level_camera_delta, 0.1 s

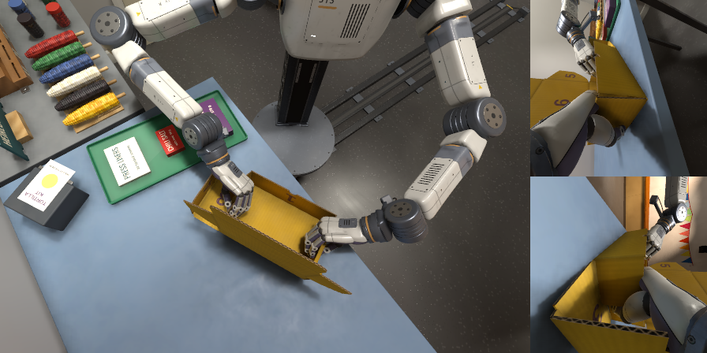R -46 711 179, -17 73 -67, 95 -5 -29, 0, tips 14 37 123, 20 51 126, 4 50 124, -13 48 122, -27 49 109. L 170 713 81, -33 79 -51, 88 7 -46, 4, tips 14 -39 123, 21 -58 124, 3 -59 124, -13 -63 120, -28 -61 109. Base. Camera 1537, 5 93 36, 100 -5 0

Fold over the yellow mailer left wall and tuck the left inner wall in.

R498508496500500500500t504517494i500489496m500497498r501497499l500500500 L504528496494497497496t504479491i500509497m501507498r500499500l500502499 B500500500
